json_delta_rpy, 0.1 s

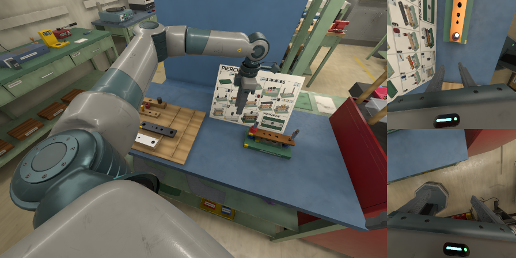R 439 -283 233, 0 0 -100, 0 -100 0, 128. L 640 250 192, 0 -1 -100, -79 -61 0, 44. Base. Head 42 48. Camera 114 52 638, 49 45 -75, 67 -74 0

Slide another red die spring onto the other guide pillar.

{"left": {"position": {"x": -7.7, "y": 22.6, "z": -2.3}, "rotation": {"roll": 0.1, "pitch": 0.2, "yaw": 3.3}}}
